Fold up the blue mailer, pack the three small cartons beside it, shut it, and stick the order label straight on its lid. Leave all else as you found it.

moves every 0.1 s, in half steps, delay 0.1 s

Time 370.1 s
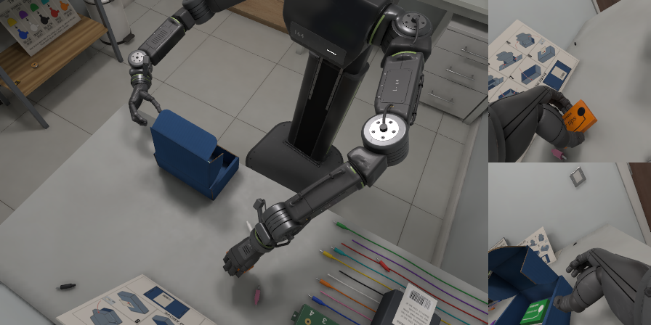C560 R437705408569526432430500429044t513511604i517568606m503567605r490567602l477570592e470679509 L506717300500600500587500550039t513486604i518435605m504435605r489435602l477439592e585647348

hold
hold
hold
L518474538503500502500
L531454578507500504500
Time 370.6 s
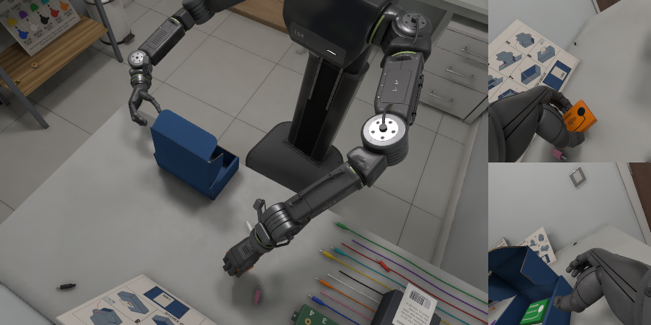C560 R437705408569526432430500429044t513511604i517568606m503567605r490567602l477570592e470679509 L505718301500600500587500550039t513486604i518435605m504435605r489435602l477439592e586646348

L541442613510500506500
L541442634512500507500
L535450644512500507500
L525458648511498504500e549452496
L517466651510498503500
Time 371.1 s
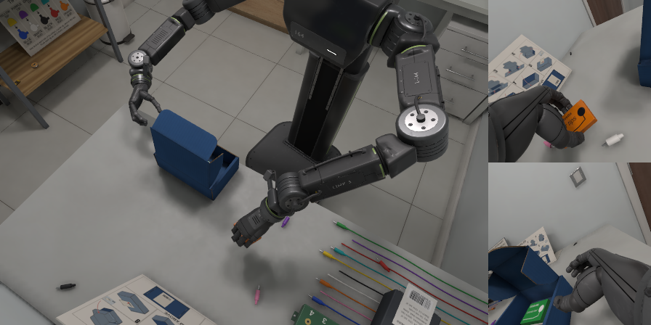C560 R437705408569526432430500429044t513511604i517568606m503567605r490567602l477570592e470679509 L511707323496600505586501550039t513486604i518435605m504435605r489435602l477439592e602631344

L509472653508496502500
L499478654508494502500
L492484655505492503500
L481490653503490502500e445508508
L469496651502488501500
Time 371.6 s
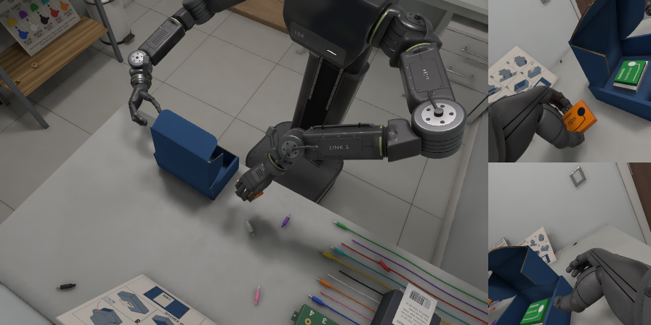C560 R437705408569526432430500429044t513511604i517568606m503567605r490567602l477570592e470679509 L512703353494599509584500554039t513486604i518435605m504435605r489435602l477439592e601630344

L456500645501486498500
L442508637499482497500
L420514620498476496500e353528552
L399520599496472495500e343530569
L381524563494466494500e351530583
